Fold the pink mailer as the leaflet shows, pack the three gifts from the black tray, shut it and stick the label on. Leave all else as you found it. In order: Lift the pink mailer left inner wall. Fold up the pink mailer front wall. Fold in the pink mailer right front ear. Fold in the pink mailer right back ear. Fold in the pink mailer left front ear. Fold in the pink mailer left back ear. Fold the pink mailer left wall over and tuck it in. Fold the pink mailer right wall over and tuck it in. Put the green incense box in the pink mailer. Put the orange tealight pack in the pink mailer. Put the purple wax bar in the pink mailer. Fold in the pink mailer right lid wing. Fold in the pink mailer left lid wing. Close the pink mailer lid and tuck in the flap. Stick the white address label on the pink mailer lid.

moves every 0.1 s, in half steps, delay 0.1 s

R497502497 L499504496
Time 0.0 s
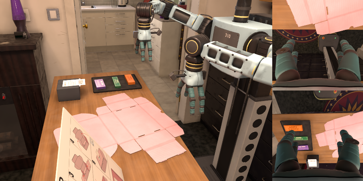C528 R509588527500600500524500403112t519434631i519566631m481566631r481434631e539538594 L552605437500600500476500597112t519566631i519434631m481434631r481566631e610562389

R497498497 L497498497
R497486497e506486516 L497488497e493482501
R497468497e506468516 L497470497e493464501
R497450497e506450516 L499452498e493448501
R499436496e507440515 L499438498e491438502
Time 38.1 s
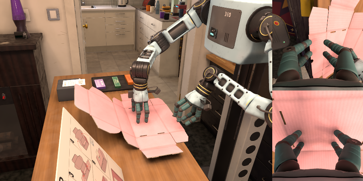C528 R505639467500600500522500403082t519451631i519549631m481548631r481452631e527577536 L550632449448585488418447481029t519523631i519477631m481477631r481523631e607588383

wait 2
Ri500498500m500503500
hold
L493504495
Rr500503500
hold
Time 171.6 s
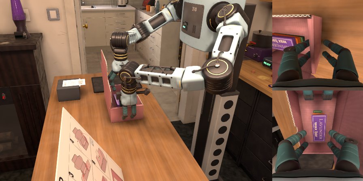C528 R483615490500600500403500474056t518464631i519536631m481536631r481465631e503568561 L491631458493596525525526407027t518522631i519478631m481479631r481521631e564570414

R495406494t500505500i500495500m500495500r500505500e478462505 Lt500495500i500505500m500504500r500495500
R495396494t500505500i500495500m500495500r500505500e470444508 Lt500495500i500505500m500504500r500496500
R493394495t500505500i500495500m500495500r500505500e465428509 Lt500495500i500505500m500504500r500496500
R493392495t500505500i500495500m500495500r500505500e465416511 Lt500495500i500505500m500504500r500496500
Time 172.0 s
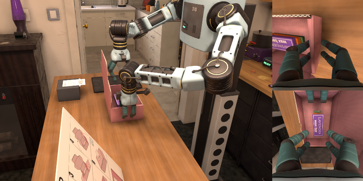C528 R483600489500600500403500474043t518471631i519530631m481530631r481471631e501563560 L491632458493596525525526407015t518515631i519484631m481483631r481516631e564570414

R493392495t500505500i500495500m500495500r500505500e468406512 Lt500495500i500500499m500504500r500496500
R492392494t500505500i500495500m500495500r500504500e474402509 Lt500495500i500499500m500505500r500496500
R487394490t500505500i500495500m500495500r500504500e481400508 Lt500499500m500499500r500496500
R477398488501500502500t500505500i500495500m500495500r500504500e488400505 Lm500499500r500496500
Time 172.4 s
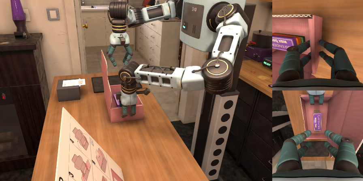C528 R482580489500600500403500474030t518478631i519524631m481524631r481477631e495544559 L491631458493596525525526407009t518510632i519484631m481485632r481511631e564570414

R455416481500500506500t500505500i500495500m500495500r500504500e497408497 Lr500496500
R430436473498500510500t500505500i500495500m500495500r500504500 Lr500495500
R410460466496500511500t500505500i500495500m500495500r500504500 Lt500490496i500516494m500516494r500487494
R404480464496500511500t500505500i500495500m500495500r500504500 Lt500480489i500530484m500530484r500473483
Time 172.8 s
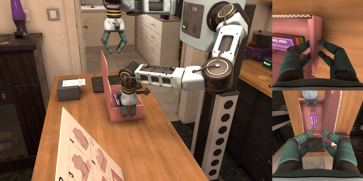C528 R473568486496600499403496474018t518484631i519518631m481518631r481481631e497531555 L491631458493596525525526407007t518509631i519486631m481486631r481508631e564570414

R426494471498500510500t500505500i500495500m500495500r500504500 Lt500475484i500538474m500538474r500464472
Rt500505500i500495500m500495500r500504500
Rt500505500i500495500m500495500r500504500 Lt500478486r500466474
Rt500505500i500495500m500495500r500504500 Lr500467475
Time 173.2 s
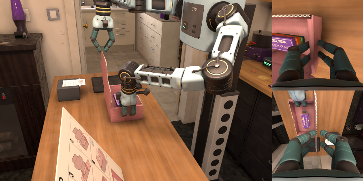C528 R464566483493600498404492474006t518490631i519512631m481512631r481486631e500528549 L491632458493597525525526407003t518506629i519487631m481487631r481506630e564570414

Rt500505500i500495500m500495500r500498500
Rt500504500i500495500m500495500
Ri500495500m500495500
Rt500503499i500495498m500496498r500505499
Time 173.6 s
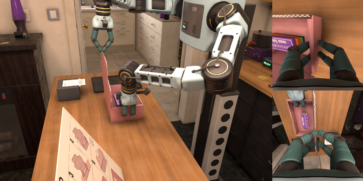C528 R464566483492600498404492474000t518494631i519508632m481507631r481484631e500528549 L491632458493597525525526407003t518506629i519487631m481487631r481506630e564570414

R494502492t500505497i500492496m500493496r500510497
R494502492t500504498i500495497m500497498r500507498
hold
Ri500495498r500502500
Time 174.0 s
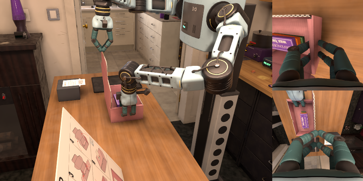C528 R464566483492600498404492474000t518495631i519508631m481504629r481490630e500528549 L491632458493597525525526407003t518506629i519487631m481487631r481506630e564570414

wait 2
R500518497498500501500i500495498
R504532499t500503499
R504538499
R503534497i500496498
